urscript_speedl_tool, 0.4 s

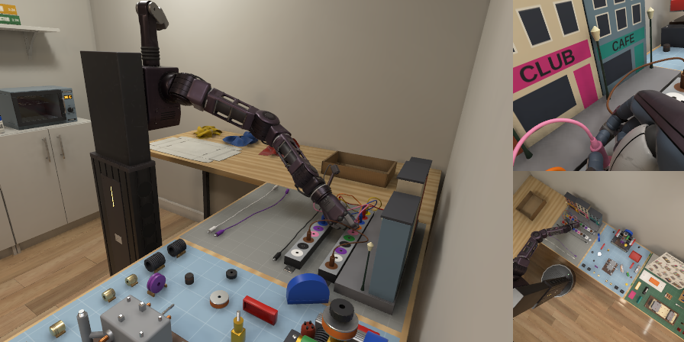R 296 439 770, 78 63 -3, -6 2 -100, 1, tips 14 29 90, 15 49 92, 6 38 52, -9 36 47, -19 35 42. Base. Camera 490, 1 35 94, 100 -3 0

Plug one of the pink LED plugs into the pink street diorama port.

speedl(in_tool([-0.001, -0.002, 0.005, 0.00, 0.00, 0.00]), a=5)
rq_move(255)
set_thumb([0.000, 0.000, 0.000])
set_index([0.000, 0.000, 0.000])
set_middle([0.000, 0.000, 0.000])
set_ring([0.000, 0.000, 0.000])
set_little([0.000, 0.000, 0.000])
set_base([0.000, 0.000, 0.000])
